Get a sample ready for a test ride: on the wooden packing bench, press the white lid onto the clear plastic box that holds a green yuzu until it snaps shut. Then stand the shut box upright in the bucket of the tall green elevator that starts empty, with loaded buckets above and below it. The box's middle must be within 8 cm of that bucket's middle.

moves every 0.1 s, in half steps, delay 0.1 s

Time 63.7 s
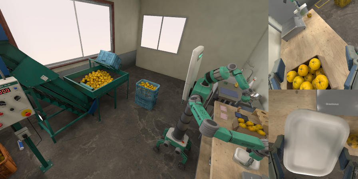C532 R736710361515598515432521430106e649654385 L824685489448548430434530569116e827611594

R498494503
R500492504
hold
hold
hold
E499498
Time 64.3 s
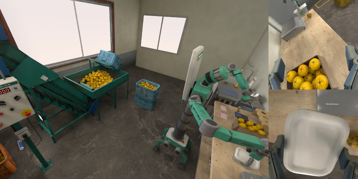C532 R736710361515598515432521430106e649654385 L824685489448548430434530569116e827611594

E491481
E479454
E467428
E462419
E468432
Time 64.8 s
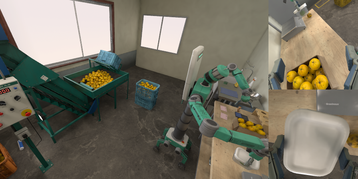C532 R736710361515598515432521430106e649654385 L824685489448549430434530569116e827611594

hold
hold
hold
hold
hold
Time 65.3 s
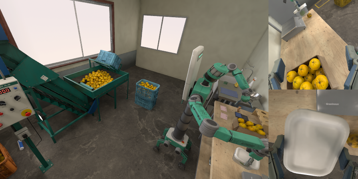C532 R736710361515598515432521430106e649654385 L824685489448549430434530569116e827611594

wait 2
B499500498
B496498492
B492496482
B488493471
B484491461
